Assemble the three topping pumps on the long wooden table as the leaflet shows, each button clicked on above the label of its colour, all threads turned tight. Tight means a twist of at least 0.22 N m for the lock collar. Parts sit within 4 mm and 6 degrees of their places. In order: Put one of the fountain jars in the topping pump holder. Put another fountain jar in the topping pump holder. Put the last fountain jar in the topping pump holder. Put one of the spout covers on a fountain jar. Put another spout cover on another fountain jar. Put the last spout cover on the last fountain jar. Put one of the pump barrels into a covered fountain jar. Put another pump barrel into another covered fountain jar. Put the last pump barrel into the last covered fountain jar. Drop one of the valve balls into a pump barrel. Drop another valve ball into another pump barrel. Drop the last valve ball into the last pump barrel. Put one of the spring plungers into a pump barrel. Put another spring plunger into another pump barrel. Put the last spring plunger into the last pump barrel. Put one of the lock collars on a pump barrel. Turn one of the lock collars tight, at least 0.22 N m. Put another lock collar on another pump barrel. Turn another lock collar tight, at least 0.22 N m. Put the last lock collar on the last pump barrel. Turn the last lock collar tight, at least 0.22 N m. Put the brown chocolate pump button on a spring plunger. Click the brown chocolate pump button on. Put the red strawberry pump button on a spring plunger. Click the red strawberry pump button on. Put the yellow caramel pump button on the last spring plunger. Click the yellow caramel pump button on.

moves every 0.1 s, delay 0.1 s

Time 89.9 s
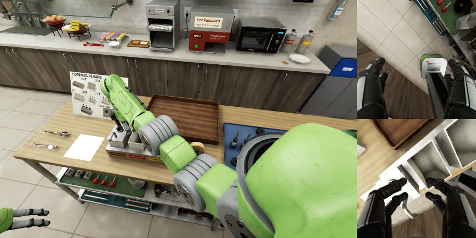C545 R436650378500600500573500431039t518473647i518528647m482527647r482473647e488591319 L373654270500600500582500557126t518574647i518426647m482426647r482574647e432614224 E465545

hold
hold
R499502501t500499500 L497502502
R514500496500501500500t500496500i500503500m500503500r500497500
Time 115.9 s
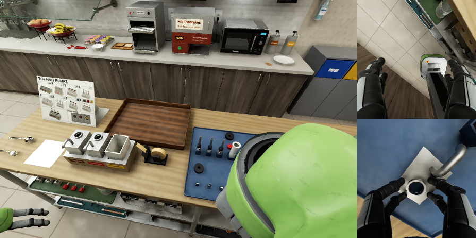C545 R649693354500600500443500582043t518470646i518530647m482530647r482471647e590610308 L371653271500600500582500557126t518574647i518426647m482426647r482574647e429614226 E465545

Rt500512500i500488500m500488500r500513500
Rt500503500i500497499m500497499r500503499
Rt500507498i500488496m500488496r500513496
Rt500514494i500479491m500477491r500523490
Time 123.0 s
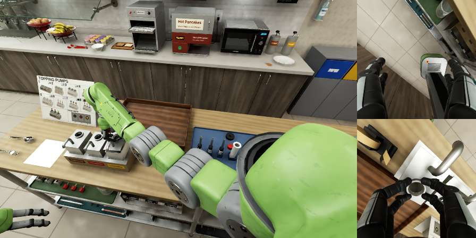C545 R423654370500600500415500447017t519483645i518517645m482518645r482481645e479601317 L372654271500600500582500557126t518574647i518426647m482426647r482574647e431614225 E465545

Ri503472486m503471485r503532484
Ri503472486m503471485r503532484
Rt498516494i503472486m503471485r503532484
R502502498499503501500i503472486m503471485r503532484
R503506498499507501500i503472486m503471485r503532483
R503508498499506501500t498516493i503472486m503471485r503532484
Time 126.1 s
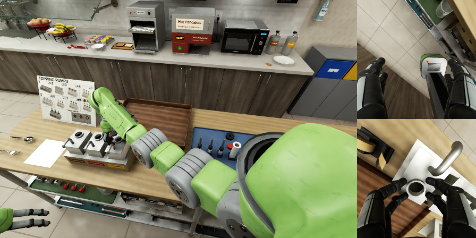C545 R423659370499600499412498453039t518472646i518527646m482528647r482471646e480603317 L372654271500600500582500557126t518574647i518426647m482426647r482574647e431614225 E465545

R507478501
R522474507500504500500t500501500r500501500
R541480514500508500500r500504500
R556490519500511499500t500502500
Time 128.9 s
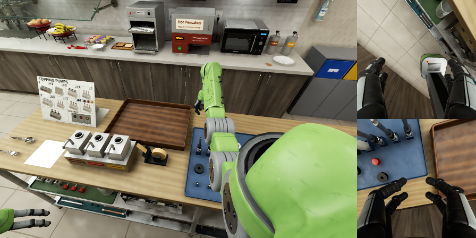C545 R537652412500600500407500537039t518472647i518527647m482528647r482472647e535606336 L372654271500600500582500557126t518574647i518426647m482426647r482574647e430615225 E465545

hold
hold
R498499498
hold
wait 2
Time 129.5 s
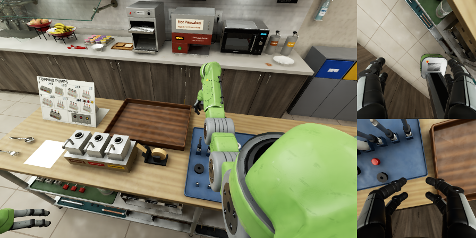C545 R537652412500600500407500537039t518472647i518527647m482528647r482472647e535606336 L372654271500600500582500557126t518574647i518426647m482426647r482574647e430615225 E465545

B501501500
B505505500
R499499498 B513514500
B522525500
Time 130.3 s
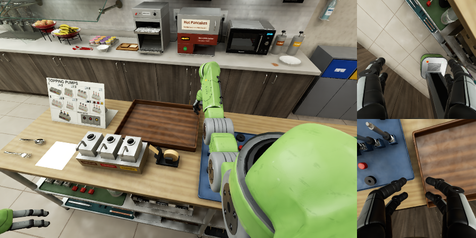C545 R535652412500600500407500537039t518472647i518527647m482528647r482472647e534606336 L371654271500600500582500557126t518574647i518426647m482426647r482574647e429615225 E465545

B545549500
R505499498500500501500 B544548500
B540544500
B535538501
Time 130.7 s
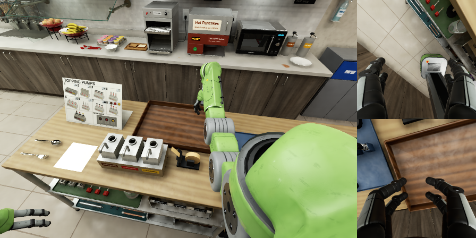C545 R537652411500600500407500537039t518472647i518527647m482528647r482472647e536606336 L372654271500600500582500557126t518574647i518426647m482426647r482574647e431615225 E465545

B528530501
R502499498 B520522501
B510512500
hold
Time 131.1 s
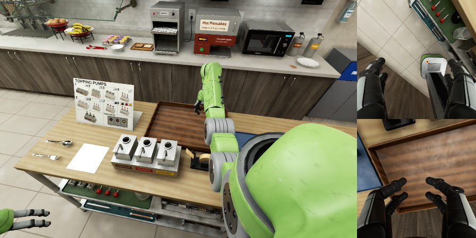C545 R538651411500600500407500537039t518472647i518527647m482528647r482472647e538606335 L373655270500600500582500557126t518574647i518426647m482426647r482574647e433615224 E465545

hold
hold
hold
hold
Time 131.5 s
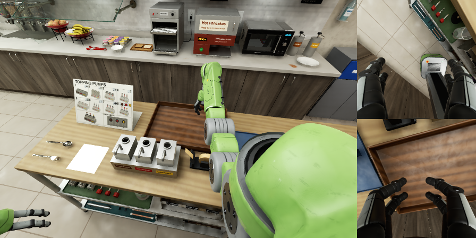C545 R536652412499600500407499537039t518472647i518527647m482528647r482472647e533606336 L371654271499600500582501557126t518574647i518426647m482426647r482574647e428615225 E465545

hold
hold
hold
hold
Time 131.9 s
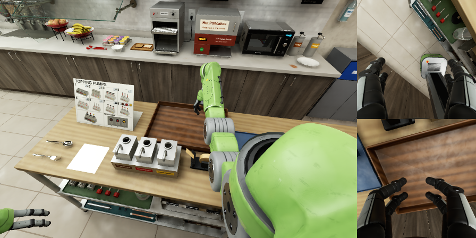C545 R537652411500600500407500537039t518472647i518527647m482528647r482472647e536606336 L372655271500600500582500557126t518574647i518426647m482426647r482574647e431615225 E465545

hold
R514499492500503500500t500498500i500502500m500502500r500498500
R527499484500506500500
R542499476500509500500
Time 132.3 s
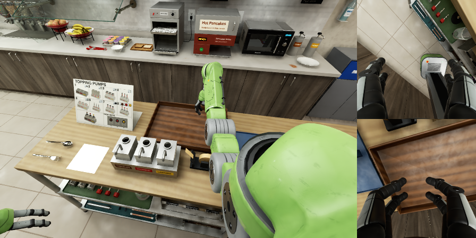C545 R542652409500600500408500540042t518471647i518528647m482529647r482471647e538608334 L372654271500600500582500557126t518574647i518426647m482426647r482574647e430615225 E465545

R551499472500511500500
R557499469500513500500
R559499468499514500500
R560499468499514500500
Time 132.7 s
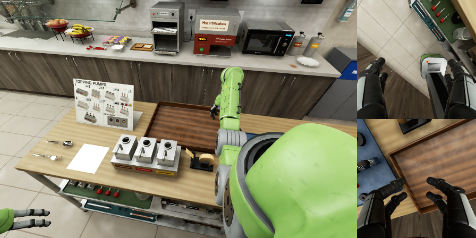C545 R564652398499600501417499555043t518470647i518529647m482530647r482470647e548613325 L372654271500600500582500557126t518574647i518426647m482426647r482574647e430615225 E465545

R560499468499514499500
R558499469499514499500
R558499469499514499500
R558499468500515500500
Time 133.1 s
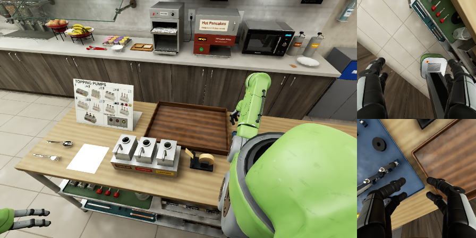C545 R588652385500600500429500571043t518470647i518529647m482530647r482470647e558614319 L372654271500600500582500557126t518574647i518426647m482426647r482574647e430615225 E465545

R559499467500515500500
R559499468500515500500
R559499469499514499500
R558499469499514499500
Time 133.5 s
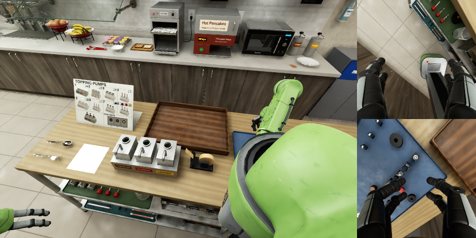C545 R609652374499600501444499583043t518470647i518529647m482530647r482470647e566614315 L372654271500600500582500557126t518574647i518426647m482426647r482574647e430615225 E465545

R557499469500514499500
R554499470500513499500
R549501473500511499500
R536504480500508499500
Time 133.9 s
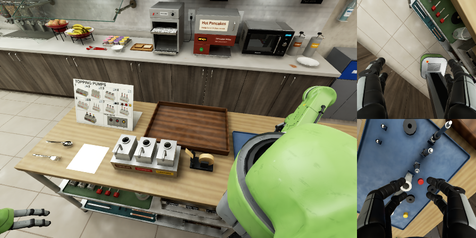C545 R634652361500600500462500592043t518470647i518529647m482530647r482470647e581611310 L372654271500600500582500557126t518574647i518426647m482426647r482574647e429615226 E465545

R522508486501505499500
R509509493
R502506497500501499500
R499503499
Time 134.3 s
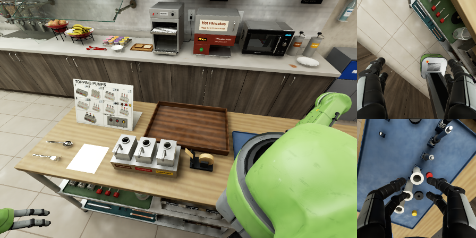C545 R640656358500600500466500594043t518470647i518529647m482530647r482470647e584612309 L371654271500600500582500557126t518574647i518426647m482426647r482574647e429615226 E465545

hold
hold
hold
hold
R499510499
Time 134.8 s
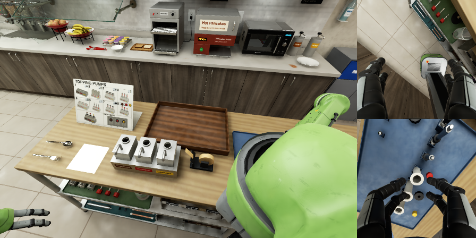C545 R640656358500600500467500594043t518470647i518529647m482530647r482470647e584612309 L372654271500600500582500557126t518574647i518426647m482426647r482574647e429615226 E465545

R498521500
R497528499500500501500
R499526499
R500521498
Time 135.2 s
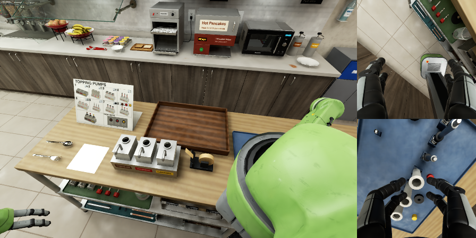C545 R640665358499600500466500594043t518470647i518529647m482530647r482470647e583616308 L372654271500600500582500557126t518574647i518426647m482426647r482574647e429615226 E465545

R500514498
R500508498
R499504498
hold
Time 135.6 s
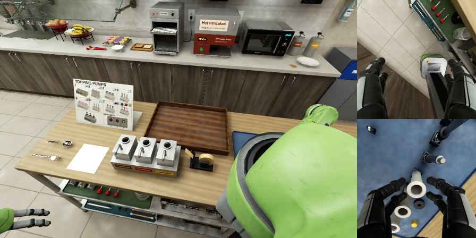C545 R640671358499600500466500594043t518470647i518529647m482530647r482470647e582617308 L371654271500600500582500557126t518574647i518426647m482426647r482574647e429615226 E465545

R499500499
hold
hold
R500499498
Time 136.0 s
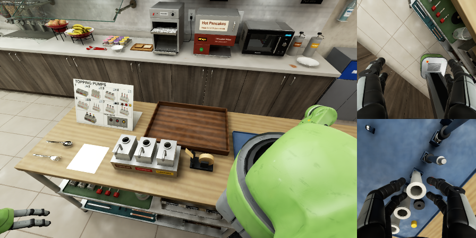C545 R640671358499600500466500594043t518470647i518529647m482530647r482470647e582617308 L372654271500600500582500557126t518574647i518426647m482426647r482574647e429615226 E465545

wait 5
R499499499
hold
hold
hold
Rt500507500i500494500m500494500r500507500
Rt500512500i500489500m500488500r500512500
Rt500513500i500488500m500487500r500513500
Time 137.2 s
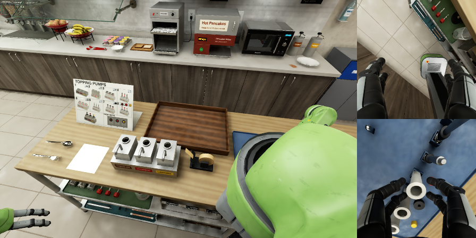C545 R640671358500600500466500594037t518474647i518527647m482527647r482473647e582617308 L372654271500600500582500557126t518574647i518426647m482426647r482574647e429615226 E465545

Rt500506500i500489500m500492500r500506500
Rt500505500i500495500m500494500r500506500
Rt500503499i500498499m500496499r500504499
Rt500508497i500492497m500490496r500511496
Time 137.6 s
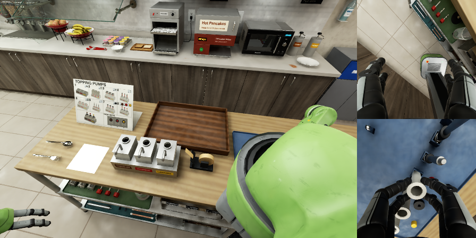C545 R640671358499600500466500594016t518484647i518516647m482516647r482483647e582617308 L372654271500600500582500557126t518574647i518426647m482426647r482574647e429615226 E465545

Rt500512495i500486494m500484493r500516493
Rt500510496m500486494r500514494
Rt500507497i500491496r500510496
R499491499t500504499i500493498m500491497r500508497
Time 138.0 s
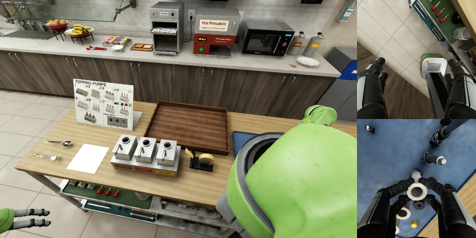C545 R640671358500600500466500594006t519489645i518511645m482513645r482488645e582617308 L372654271500600500582500557126t518574647i518426647m482426647r482574647e429615226 E465545

R499478499i500495498m500492497r500507498
R500461499t500503499m500493498
R500447498i500496498m500494498r500505498
R500437498t499502499i500498499m500495498r500504498
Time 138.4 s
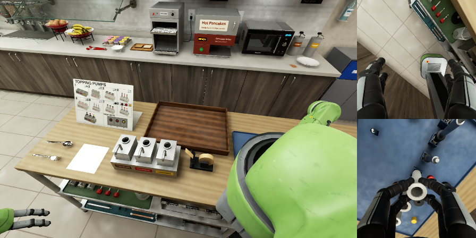C545 R640661358500600500466500594007t519489646i518512645m482513646r482488646e583613309 L371654271500600500582500557126t518574647i518426647m482426647r482574647e429615225 E465545

R500433498t499501500i500499500m500496499r500503499
R498432501
R495432504500499500500r500504499
R485440511500496500500r500503499
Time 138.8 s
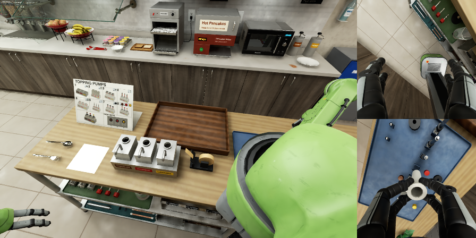C545 R639634359500600501467500594009t518488646i518513645m482514646r482487646e585596311 L371654271500600500582500557126t518574647i518426647m482426647r482574647e429615226 E465545

R472450522500492501500t500501499i500499499m500497498r500502499
R459467532499489501500i501500500m500498499r500501500
R452483538499488500500t500500499i500501500
R448495540500487500500t500502500i500498500m500495499r500504499
